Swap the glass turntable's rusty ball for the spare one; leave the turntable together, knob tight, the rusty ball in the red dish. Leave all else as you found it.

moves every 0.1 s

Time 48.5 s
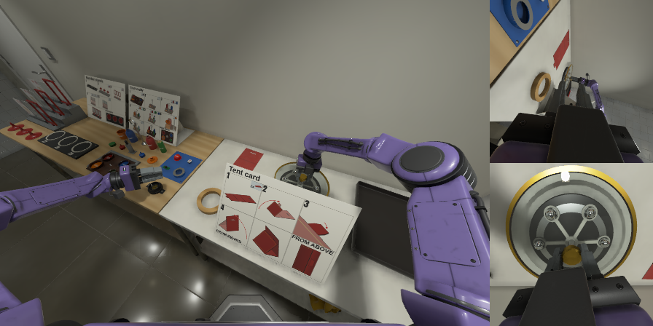C546 R567657371500600500403500523037e586562300 L413632358585523547520403511024e375569266 E500546

hold
hold
R500497501
R500494501
R500490500
R502487498
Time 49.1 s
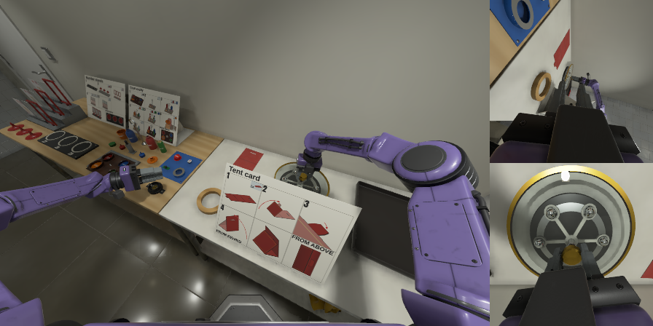C546 R567655371500600500403500523037e586561299 L413632358585523546521403511024e375569266 E500546

R508487491
R517489482
R529493471
R538497461
R544500455
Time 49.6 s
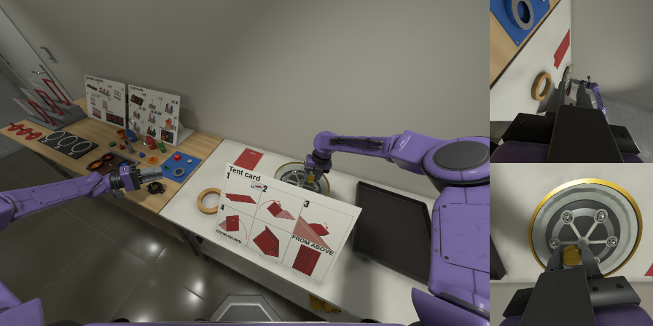C546 R575651364500600501403500523037e595554293 L413632358585523546520403511024e375569266 E500546

R547502451499500500500
R546505452
R543508454
R539513459
R535518463
